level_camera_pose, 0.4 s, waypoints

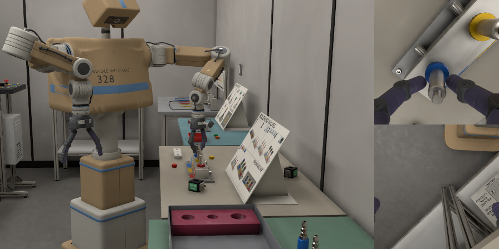R -363 409 1556, 0 100 -1, 71 0 70, 126, tips 0 -74 146, 0 74 147. L 52 491 1997, 0 100 0, -66 0 -75, 22, tips 0 19 145, 0 -19 146. Base. Camera 1426, 0 19 98, 100 -1 0
R409602639500600499571500570126t500500500i500500500 L513623749500600500434500425022t500500500i500500500 B500500500

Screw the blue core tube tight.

L513623749500600500525500403025t500501500i500499500
